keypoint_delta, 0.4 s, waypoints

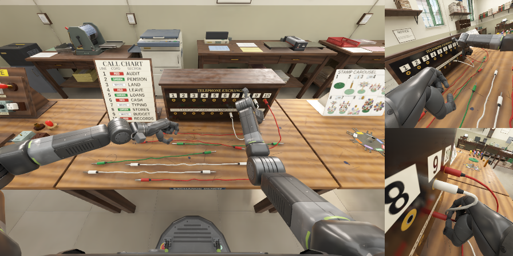R 359 542 577, 3 91 41, 100 0 -6, 0, tips 18 37 106, 20 54 107, 6 45 65, -10 42 58, -22 41 53. L -79 455 364, 53 85 1, -54 34 -77, 7, tips 18 -31 106, 18 -63 108, 7 -44 74, -10 -40 66, -22 -39 60. Base. Head 0 46. Camera 610, 0 73 68, 100 0 0

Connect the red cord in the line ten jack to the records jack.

R500490486492500498508500498t500494501i497509501m500499509r500498508l500499504 L492500502497502497503498503t500501500i500500500m499500500r500500499l500500500 B500500499 E503498
